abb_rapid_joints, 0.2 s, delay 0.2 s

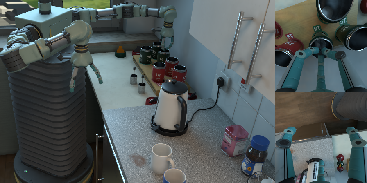R joints 107 56 -83 108 -125 135 95, 439 -298 1124, 0 0 -100, 0 100 0, 142, tips 0 -82 147, 71 41 147, -71 41 147. L joints 94 54 -88 54 -133 121 104, 552 530 1011, -4 1 -100, -83 56 4, 10, tips 0 10 147, 12 -7 147, -13 -8 147. Torso joints 381. Base. Camera 1125 -1365 1827, -31 80 -51, 91 40 6
T_ROB_R: MoveAbsJ [106.7,55.6,-82.9,108.2,-124.6,135.4,95.0], vmax, fine, tool0;
T_ROB_R: g_MoveTo 142.1;
T_ROB_R: Set_thumb [0.0,-81.8,146.7];
T_ROB_R: Set_index [70.7,40.8,146.7];
T_ROB_R: Set_middle [-70.7,40.8,146.7];
T_ROB_L: MoveAbsJ [94.1,54.0,-87.8,53.8,-133.5,120.8,104.0], vmax, fine, tool0;
T_ROB_L: g_MoveTo 9.7;
T_ROB_L: Set_thumb [0.0,9.7,147.4];
T_ROB_L: Set_index [11.8,-7.4,146.9];
T_ROB_L: Set_middle [-12.6,-7.8,146.6];
Set_torso [380.8];
Set_base [0.0,0.0,0.0];

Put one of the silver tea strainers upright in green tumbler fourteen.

T_ROB_L: MoveAbsJ [91.5,54.3,-86.5,54.3,-132.7,118.3,105.6], vmax, fine, tool0;
T_ROB_L: g_MoveTo 11.7;
T_ROB_L: Set_thumb [0.0,11.4,147.2];
T_ROB_L: Set_index [13.5,-8.0,147.0];
T_ROB_L: Set_middle [-14.3,-8.4,146.7];
Set_base [0.0,-0.1,0.0];
